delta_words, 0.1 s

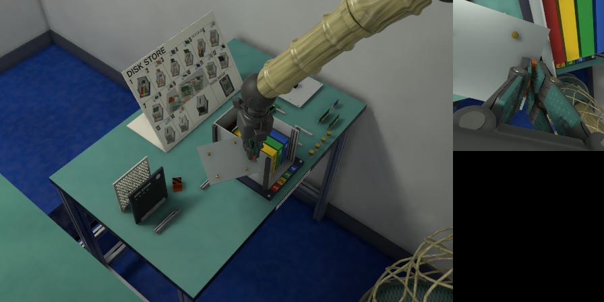R 70 974 816, -3 100 8, 95 1 32, 6. Base. Camera 1187, 0 77 64, 100 0 0

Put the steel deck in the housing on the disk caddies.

R right 16 up 11 away 18 tipaway 2 cw 13 close 6
